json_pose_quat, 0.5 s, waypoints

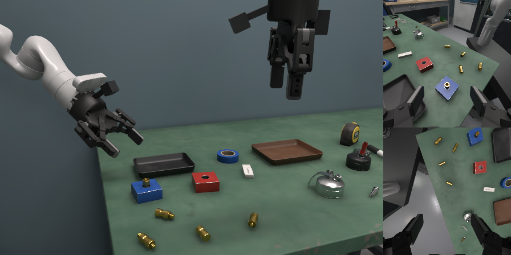R 422 -184 272, 1 1 -100, 93 36 1, 85. L 463 144 114, -11 -82 -57, -99 12 1, 83. Camera -134 -209 367, 90 30 -30, 32 -95 0
{"right": {"position": [0.422, -0.184, 0.272], "rotation": [0.001, -0.567, -0.824, -0.007], "gripper": 0.085}, "left": {"position": [0.463, 0.144, 0.114], "rotation": [0.352, 0.588, -0.662, 0.303], "gripper": 0.083}}

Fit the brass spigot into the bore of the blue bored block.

{"right": {"position": [0.422, -0.183, 0.272]}, "left": {"position": [0.466, 0.167, 0.145], "rotation": [0.355, 0.586, -0.662, 0.303], "gripper": 0.085}}
